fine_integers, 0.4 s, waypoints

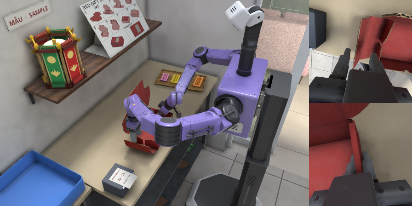R 504 -25 829, 57 1 -82, 4 -100 2, 14. L 475 292 957, 0 2 -100, 4 -100 -2, 44. Base. Camera -45 1104 1947, 35 -69 -63, -90 -42 -3
50407,-2465,82854,29937,675,9420,1401,47488,29187,95673,-31236,-656,-43,4444,0,0,0

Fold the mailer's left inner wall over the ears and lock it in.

50574,-2453,82109,29751,700,9647,1229,47283,34896,90175,-36486,-756,-146,4444,-2,1,1
